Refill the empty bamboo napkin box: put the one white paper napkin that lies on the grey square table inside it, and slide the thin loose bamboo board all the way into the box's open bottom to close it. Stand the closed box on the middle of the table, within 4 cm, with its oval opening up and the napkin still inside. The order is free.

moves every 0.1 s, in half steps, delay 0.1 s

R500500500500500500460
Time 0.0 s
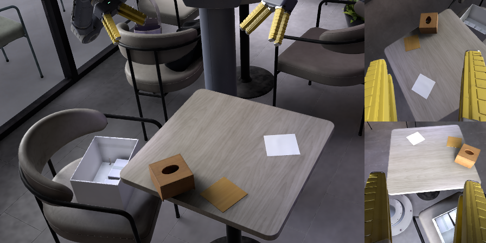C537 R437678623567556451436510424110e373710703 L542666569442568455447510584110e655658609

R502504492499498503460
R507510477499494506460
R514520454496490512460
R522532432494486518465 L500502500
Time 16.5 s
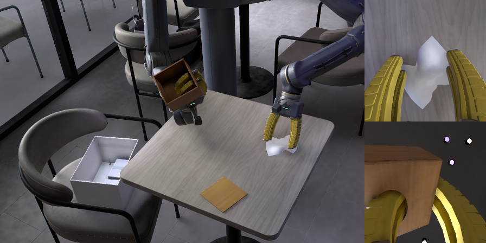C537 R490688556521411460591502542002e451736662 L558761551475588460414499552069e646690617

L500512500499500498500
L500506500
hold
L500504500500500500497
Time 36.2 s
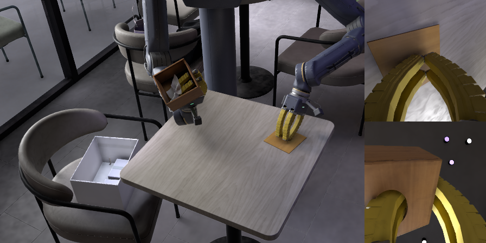C537 R490688556521411460591502541002e451736662 L567763564460582458443442442000e654703646

L559504565502498499500e554450553
L561504564502498499500e552442550
L562504565503496501500e550440554
L559504565e544440552
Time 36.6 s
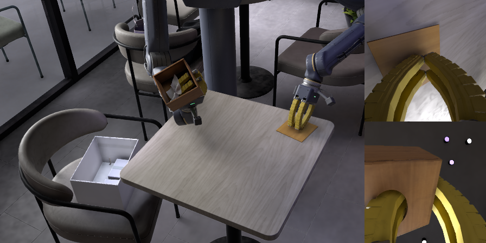C537 R490688556521411460591502541002e451736662 L580763578461582458444443440000e665691658

L549504552500498500500e533450541
L536504539
L526504526
L518502517
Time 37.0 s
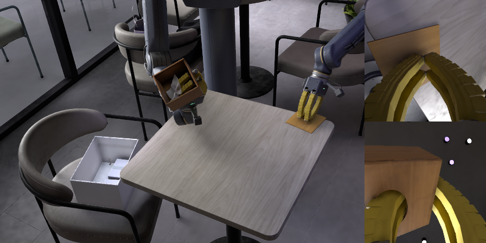C537 R490688556521411460591502541002e451737662 L588763586461582457445442440000e671682665

L511494510
L506482506
L507472507495500503500e510480520
L512470516489500509535e510484550
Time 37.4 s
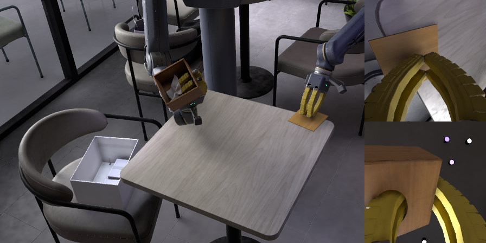C537 R490688556521411460591502541002e451737662 L590760588460581456445441440000e673678667

L521478527483500515500e507490583
L530488533478500521500e503492599
L536492539474500523500e500486599
L538492542471500525500e504470578
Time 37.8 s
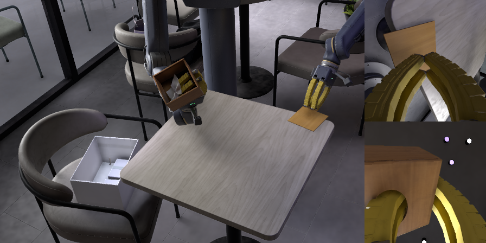C537 R490688556521411460591502541002e451736662 L596756595450567446455426450011e674675685

L539494540471498525500
L537496536470498523500e512460509
L526508526471500525500e504488495
L516520518471500525500e493524493
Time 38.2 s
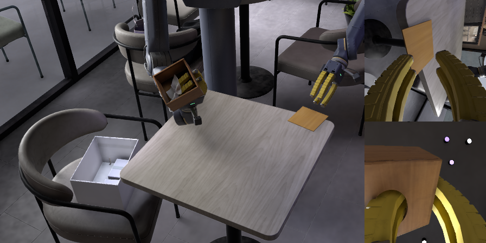C537 R490688556520411460591502541002e451737662 L603756602440544434470410467036e676668690

L509528511471500525500e483552499
L505530508473500524500
L505530508473500524500
L507530507473500524500
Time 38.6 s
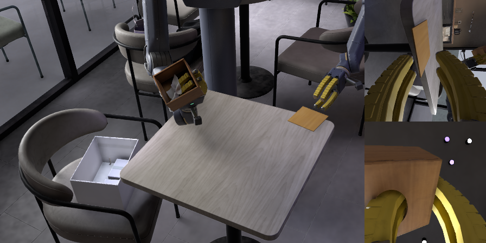C537 R490688556520411460591502541002e451737662 L605762604434518427488402487036e671682690

L504526507477500519500
L502518503483500515500
L499510503491500508500
hold
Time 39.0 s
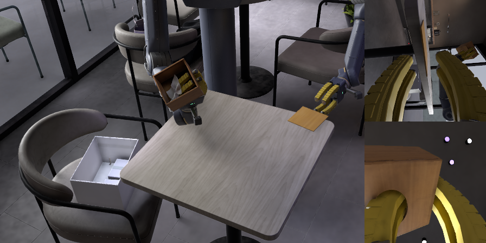C537 R490688556520411460591502541002e451737662 L606766606433500426500400500036e664694692

hold
L496500493
L492500486
L481500474
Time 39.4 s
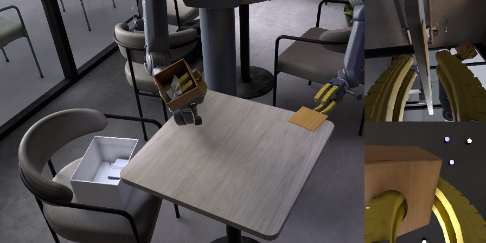C537 R490688556520411460591502541002e451737662 L605766604433500426500400500036e664694691

L473500468
L471500464500502500500e489520483
L474500466
L482500476
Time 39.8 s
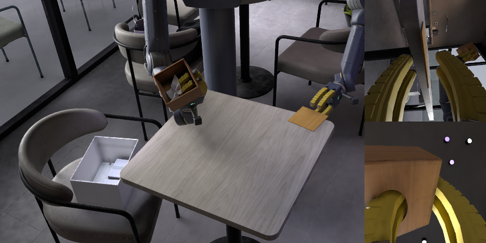C537 R490688556520411460591502541002e451737662 L599766597432500427500400500036e662698688

L490500487
hold
L499500498
L500500500500500500464
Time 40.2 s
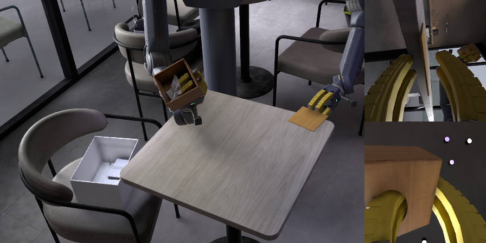C537 R490688556520411460591502541002e451737662 L597766595432500427500400500036e662699687

hold
hold
hold
hold
hold
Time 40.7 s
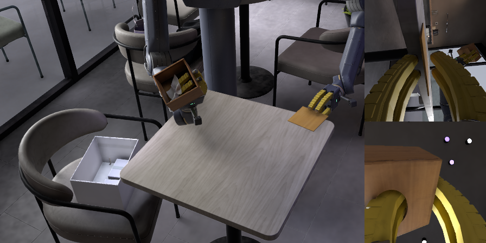C537 R490688556520411460591502541002e451737662 L597766595432500427500400500006e662699687

hold
hold
hold
L500496500
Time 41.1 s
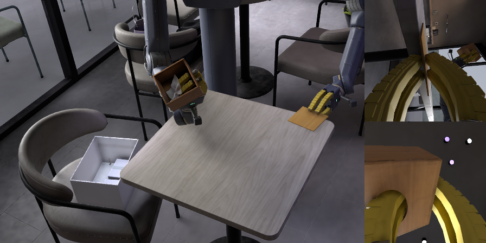C537 R490688556520411460591502541002e451737662 L597766595432500427500400500001e662699687

L500490500
L497474499
L493454497
L485436491504502500500
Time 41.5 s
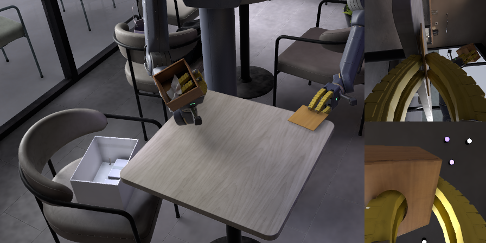C537 R490688556521411460591502541002e451737662 L597762595432500427500400500001e664695687

L471428483507506500500e529452489
L454424475509508499500
L442424468512508500500
L436422465513510499500
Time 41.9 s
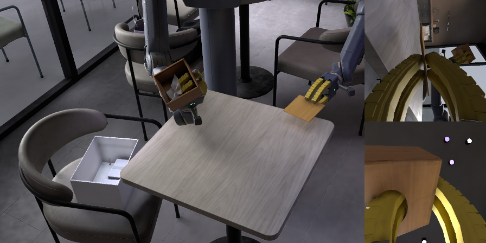C537 R490688556520411460591502541002e451736662 L589747591429505429499400494001e670685683

L433420464513512499500
L436422465513512499500
L437424466513510502500e507484458
L437424466513510502500e501494460
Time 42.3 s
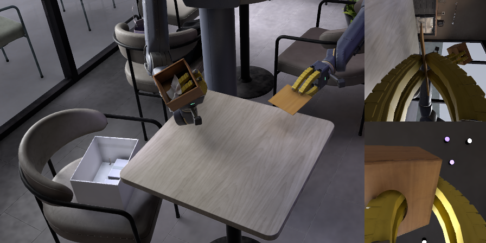C537 R490688556520411460591502541002e451737662 L575730584424513436497401484001e673679673

L437422466513510499500
L437420464513510499500
L436422465513510499500
L437424466513510499500
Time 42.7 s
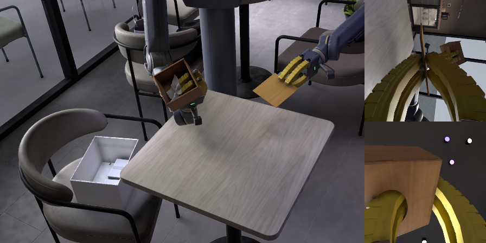C537 R490688556520411460591502541002e451737662 L561713576420520443495404474001e672679661

L439426467513510499500
L440426464513510499500e473524430
L438424465513510499500e455552431
L435422467513510499500e439570425
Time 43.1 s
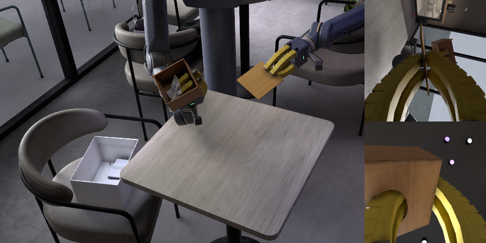C537 R490688556520411460591502541002e451737662 L547697569416526452491407465001e665685646

L434420466513510499500e423574414
L435422463513510499500e419554400
L436424465514510500500e426518393
L435434467513510499500
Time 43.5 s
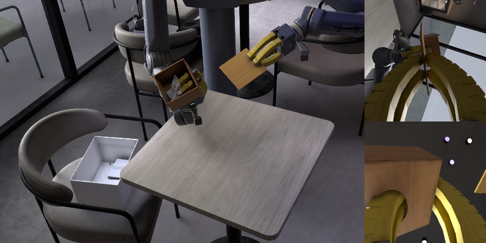C537 R490688556520411460591502541002e451737662 L533680562413532461487411456001e649695626

L434446473512508500500
L431462477512508500500
L435474482509506499500
L448484488506504499500
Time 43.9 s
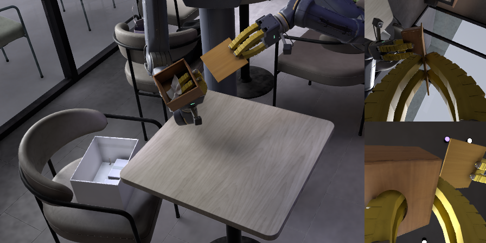C537 R490688556520411460591502541002e451737662 L518670557411536470483416449001e634694607

L467492492504502500500
L485496495
hold
hold
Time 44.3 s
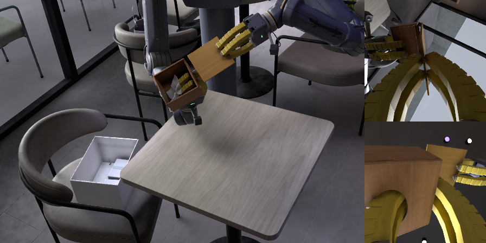C537 R490688556520411460591502541002e451736662 L512668555411537472482417447001e629693603

hold
L497506502501502502500
L492514503
L492516503500504500500
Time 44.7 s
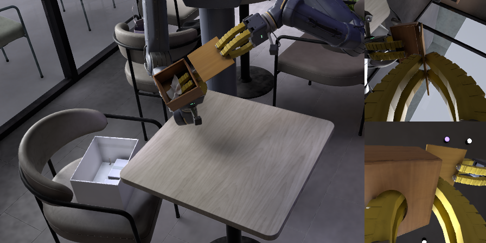C537 R490688556521411460591502541002e451737662 L511669555411536473482417447001e629694604

L492514503
L490512499
L487510498
L494508501
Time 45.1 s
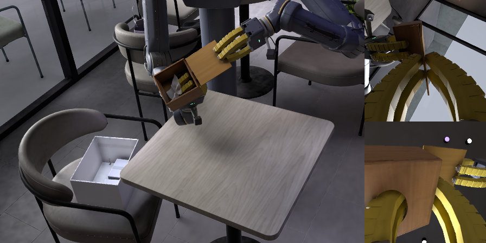C537 R490688556520411460591502541002e451737662 L509672556410537475481417447001e627696604

L500508507
L501504509501502502500
L498500508
L499498506504502502500
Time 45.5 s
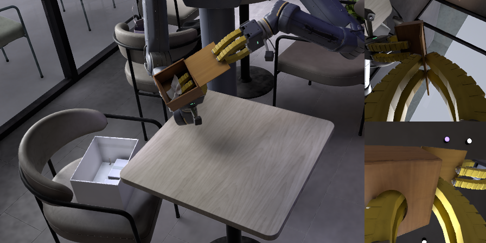C537 R490688556520411460591502541002e451737662 L509673557410536475481417447001e628697605

L498498504507502503500
L498500501507502503500
L498500501504502502500
L496500500502504503500
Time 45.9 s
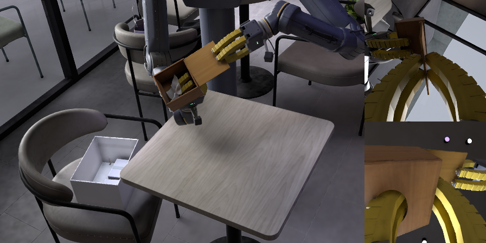C537 R490688556521411459591502541002e451737662 L509673557409536477482419444001e627697605

L493498497500504504500
L495498496500504504500
L497498499498502501500
L497498499497502499500
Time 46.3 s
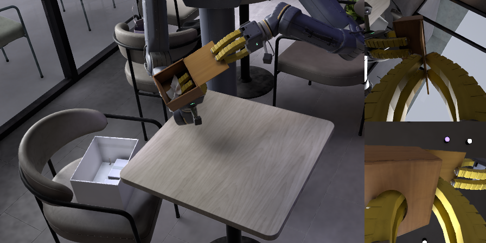C537 R490688556520411459591502542002e451737662 L508673557408534480482418445001e626698605

L497498499497502499500
L499498498497502499500
L499498498497502499500
L499500498500502500500
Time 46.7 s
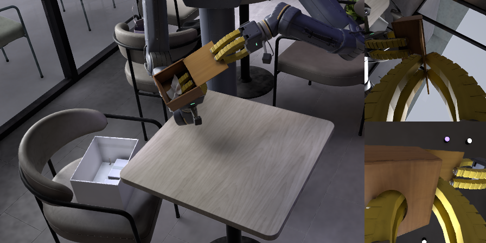C537 R490688556520411460591502541002e451736662 L507672557408534480481417447001e626697604

L499504498501500502500
L500504500504500502500
R500500500 L499504498504500502500
L498504497500498500500
